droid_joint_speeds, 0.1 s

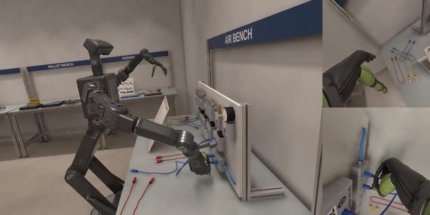R joints 67 59 -89 50 -54 51 -92, 582 -455 69, 52 77 -38, -2 -44 -90, 0, tips 18 37 105, 19 54 106, 6 44 73, -10 40 65, -21 39 59. L joints 106 86 -68 104 89 -91 18, 404 448 412, -1 0 -100, -100 1 1, 96, tips 15 12 123, 21 -106 124, 4 -106 125, -13 -107 122, -28 -104 102. Torso joints 456. Base. Camera 398 -1228 554, 0 97 -25, 99 -2 -11

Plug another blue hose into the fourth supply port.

[0.01, -0.14, 0.02, -0.22, 0.01, 0.07, -0.05, 1.00, -0.008, -0.047, 0.032, -0.008, 0.066, 0.032, -0.002, 0.000, 0.032, 0.000, -0.005, 0.022, 0.004, 0.000, 0.021, 0.00, -0.01, 0.00, -0.01, 0.00, 0.00, 0.00, 0.00, 0.000, 0.000, 0.000, 0.000, 0.000, 0.000, 0.000, 0.000, 0.000, 0.000, 0.000, 0.000, 0.000, 0.000, 0.000, 0.000, 0.000, 0.000, 0.00]
